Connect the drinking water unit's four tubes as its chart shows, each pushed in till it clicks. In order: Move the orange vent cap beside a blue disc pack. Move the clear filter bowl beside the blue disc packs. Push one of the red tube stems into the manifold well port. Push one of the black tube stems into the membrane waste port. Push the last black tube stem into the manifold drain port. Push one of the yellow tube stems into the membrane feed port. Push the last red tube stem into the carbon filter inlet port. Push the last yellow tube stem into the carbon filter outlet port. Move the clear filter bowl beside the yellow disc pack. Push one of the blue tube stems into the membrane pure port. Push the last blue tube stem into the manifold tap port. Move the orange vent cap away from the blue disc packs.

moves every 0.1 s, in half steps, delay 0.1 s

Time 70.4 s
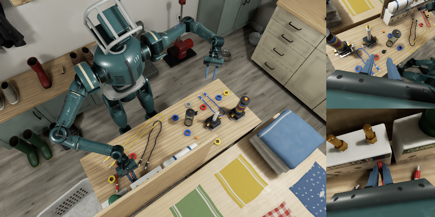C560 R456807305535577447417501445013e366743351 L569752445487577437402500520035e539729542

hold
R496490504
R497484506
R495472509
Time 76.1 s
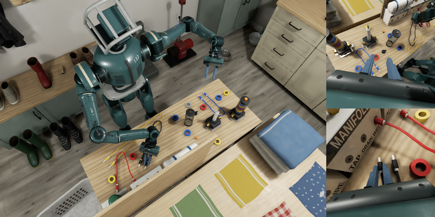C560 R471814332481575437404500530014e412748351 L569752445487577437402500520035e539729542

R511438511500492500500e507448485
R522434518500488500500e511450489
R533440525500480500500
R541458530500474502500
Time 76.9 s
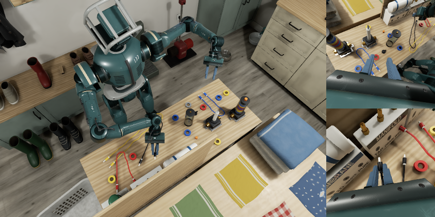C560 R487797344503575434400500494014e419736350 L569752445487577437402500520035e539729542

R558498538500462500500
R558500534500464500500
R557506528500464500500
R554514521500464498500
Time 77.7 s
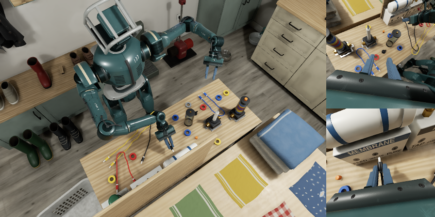C560 R510803353535575444415500447014e427736353 L569752445487577437402500520035e539729542

R512522495500494500500
R506516495
hold
hold
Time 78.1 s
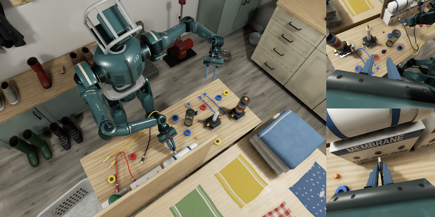C560 R512807352536575445417500445014e427738354 L569752445487577437402500520035e539729542

hold
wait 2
R503500494
R505500489
R509500487
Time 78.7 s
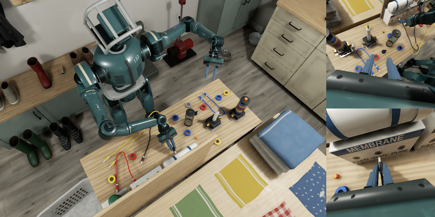C560 R512807351536575445416500445014e427738354 L569752445487577437402500520035e539729542

R510498485
R509498487
R507498489
R507500489
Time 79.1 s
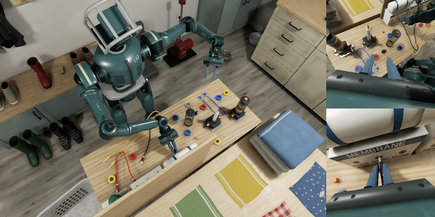C560 R514806349536575445416500445014e428738354 L569752445487577437402500520035e539729542

R507498487
R505498487
R505498485
hold
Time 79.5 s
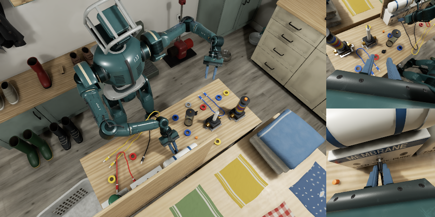C560 R515807348536576446417500445014e428738355 L569752445487577437402500520035e539729542

hold
R501498490
hold
R501498490
R506498481
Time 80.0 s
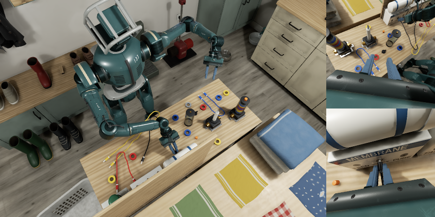C560 R515807347536576446417500444014e428738355 L569752445487577437402500520035e539729542

R511498471
R512496463
R514496456
R513496454494502497500
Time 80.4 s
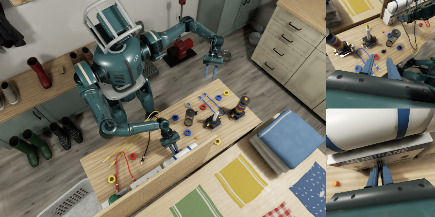C560 R516807346536577447417500444014e429738355 L569752445487576437402500520035e539729542

R513494452
R513494450
R511492449
hold
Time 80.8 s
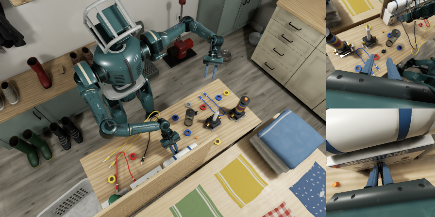C560 R516807345536578449417501444014e429738355 L569752446487576437402500520035e539729542

hold
R508494463
R505494475
R505496487
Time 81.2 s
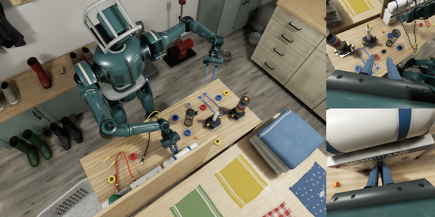C560 R516807345536577448417501444014e428738355 L569752445487576437402500520035e539729542

R502498496
R502498498
hold
hold
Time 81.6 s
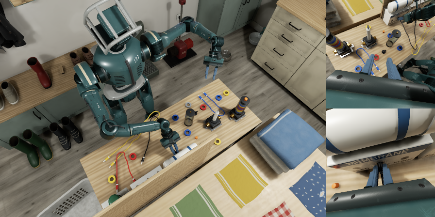C560 R516807345536576445417500445014e429739355 L569752445487577437402500520035e539729542

R500498500
R500498502
R498500504
R499500506498500498500
R499500508
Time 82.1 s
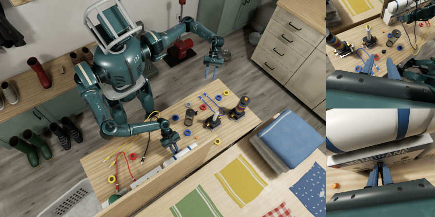C560 R516807345536575445416500445014e429739355 L569752445487577437402500520035e539729542

hold
hold
R499500506500500500516
R500500504
R498492504
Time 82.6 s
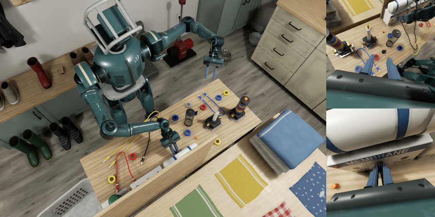C560 R516807346536575444416500445021e429739355 L569752445487577437402500520035e539729542

R496482504
R493470507
R493458511
R493450513
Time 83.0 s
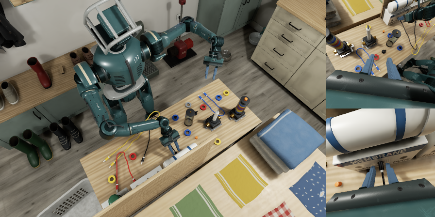C560 R515803347537575444416500445030e428737354 L569752445487577437402500520035e539729542

R491448513
R493452509e495468492
R495462507
R498482504
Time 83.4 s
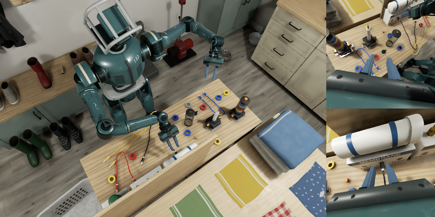C560 R514791349537575444416500445030e426730352 L569752445487577437402500520035e539729542

hold
R500500500
hold
R498500500
R486504497500508500500
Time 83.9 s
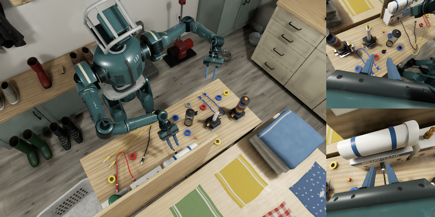C560 R513789350536575444416500445030e426729352 L569752445487577437402500520035e539729542

R469508493500516500500
R451510489500524500500
R438512486500532500500
R434514487502536500500
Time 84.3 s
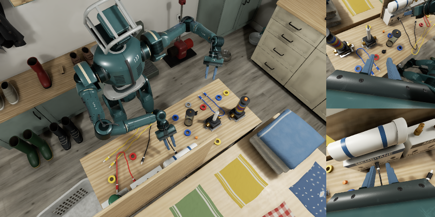C560 R505791348528575440409500458030e423731351 L569752445487577437402500520035e539729542

R432516487502536500500
R430516487500536500500
R430516485500536500500e481508494
R430516487500536500500
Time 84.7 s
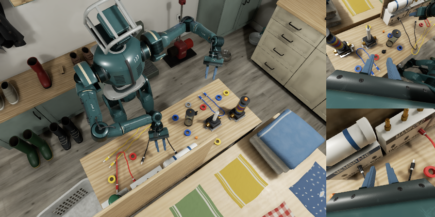C560 R492794345513575435402500480030e419734349 L569752445487577437402500520035e539729542

R430514487500536500500
R432516489502536500500e481498494
R434518489502536502500e485490493
R443526490500532502500
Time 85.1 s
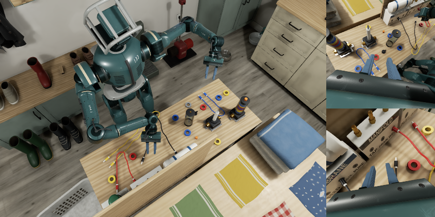C560 R477797343495575435400501508030e414735348 L569752445487577437402500520035e539729542

R453534493500526500500
R465536496500520500500
R479534496500514500500
R492520499
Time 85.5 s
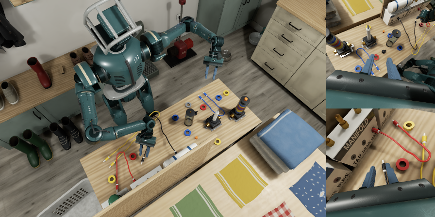C560 R466804341482575437404500528030e411738348 L569752445487577437402500520035e539729542

R498506500
R500500500500500500500
hold
hold
R500512496500498500500
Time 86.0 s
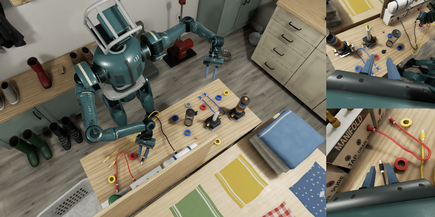C560 R465807341480575438405500531030e411740348 L569752445487577437402500520035e539729542

R497526492500496500500
R495534492
R496534496
R500528500500498500500
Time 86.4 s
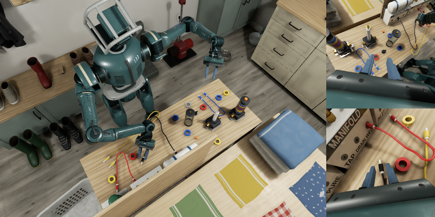C560 R464812339481575437404500529030e410743349 L569752445487577437402500520035e539729542

R500520500
R500512500
hold
hold
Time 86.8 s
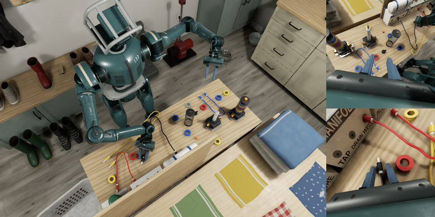C560 R464816339481575437404500529030e410744349 L569752445487577437402500520035e539729542

R500502500502500500471
hold
hold
hold
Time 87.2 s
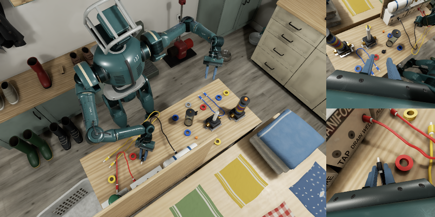C560 R464816340481576438404499529014e410744349 L569752445487577437402500520035e539729542

hold
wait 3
R500496498500498500500
R500486498500496500500
R500472496498490500500
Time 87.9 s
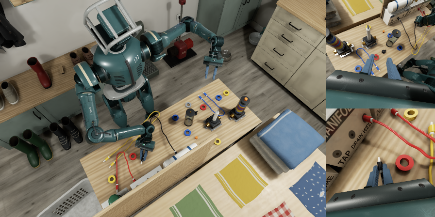C560 R464815339482576437404500528014e410743349 L569752445487577437402500520035e539729542

R499464492498482500500
R499462488500476500500
R497464486500470500500e462458484
R496466484500464500500
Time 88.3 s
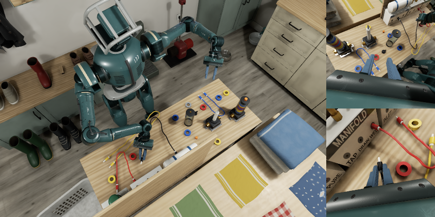C560 R464808337491575435401500513014e403736346 L569752445487577437402500520035e539729542

R498470482500462500500
R498478478500464500500
R499488474498464500500
R499494472498464502500
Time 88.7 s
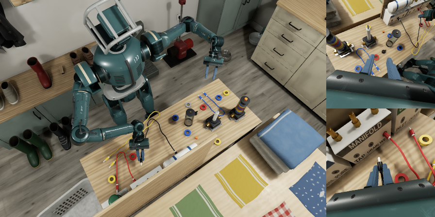C560 R463802334508575435401500488014e395731344 L569752445487577437402500520035e539729542

R501498468500462500500
R501502468500464500500
R499502468500466500500e456480503
R499508472500470500500
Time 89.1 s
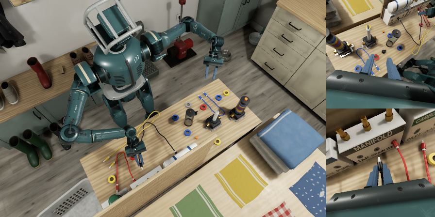C560 R463802327527575440409500458014e382726344 L569752445487577437402500520035e539730542

R502514476500478500500
R504518483500486500500
R505520489
R503514494500498500500
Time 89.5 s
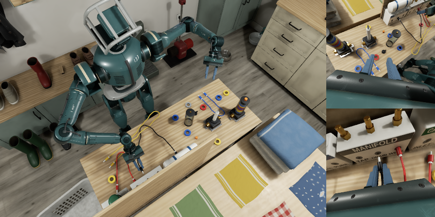C560 R464805322536575445416500445014e379727344 L569752445487577437402500520035e539730542

R502506498
hold
hold
hold
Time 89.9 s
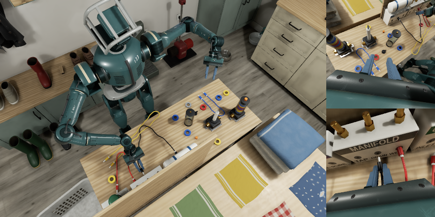C560 R464806321536575445417500445014e380727344 L569752445487577437402500520035e539730542

hold
R504500496
R507500491
R511500487
R510500485
R509500487
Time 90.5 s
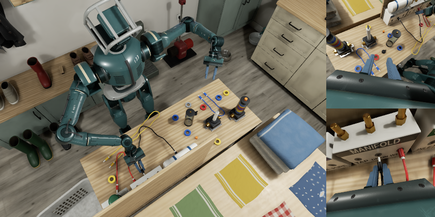C560 R466806320536575445417500445014e381727344 L569752445487577437402500520035e539730542

R507500489
R507500489
R507500489
R507498489
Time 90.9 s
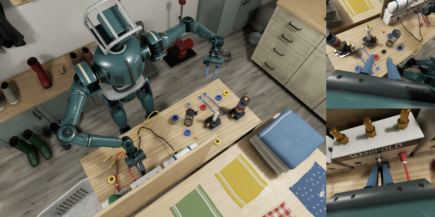C560 R467807317536575445417500445014e383727344 L569752445487577437402500520035e539730542

R507498489
R505498489
hold
hold
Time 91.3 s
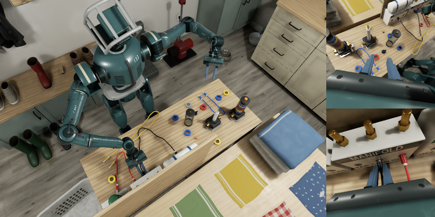C560 R468807316536576445417500445014e383727344 L569752445487577437402500520035e539730542

R503498494
R503498492
R509498485
R514498476
R519496470
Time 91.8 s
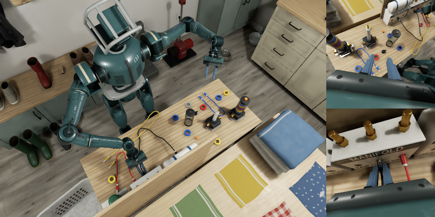C560 R468807316536576446417500445014e384727344 L569752445487576437402500520035e539730542

R521496466
R520496464
R522494460
R522494460
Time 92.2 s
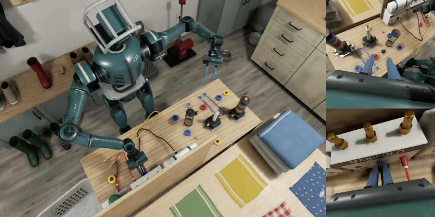C560 R469807315535578448417500445014e385727344 L568752446487576437402500520035e539730542

R522492462
hold
hold
R515492472
R508494483489500493500
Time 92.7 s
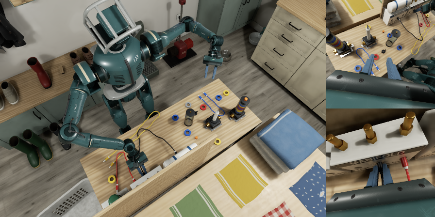C560 R469807314535578448417500445014e385727344 L569752445487576437402500520035e539730542

R503494492
R500494498
R500494500
hold
